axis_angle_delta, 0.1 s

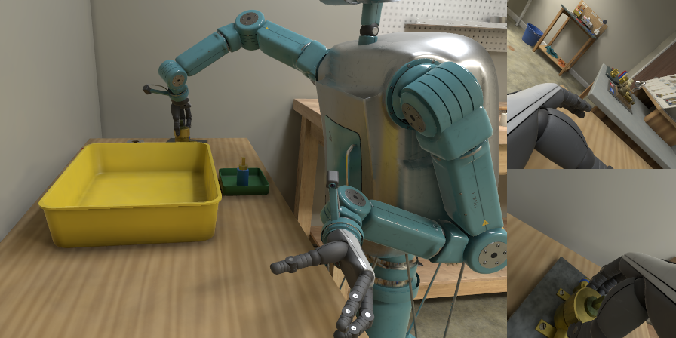R 515 -529 72, 0 0 -100, -34 -94 0, 45, tips 16 16 125, 21 75 125, 4 76 125. L 362 400 78, 88 46 -13, 47 -87 17, 96, tips 15 12 123, 21 -106 124, 4 -106 125. Base. Camera 522 797 390, -19 -93 -33, -98 18 4

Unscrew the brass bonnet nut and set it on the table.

right position: 0.0 0.1 0.0; rotation: 0.00 0.00 1.00 27.8; gripper: 3.0; thumb: 0.1 2.7 -0.6; index: -0.1 -1.8 -0.4; middle: 0.1 -1.1 -0.3
left position: 0.0 0.0 0.0; rotation: -0.06 -1.00 0.07 0.1
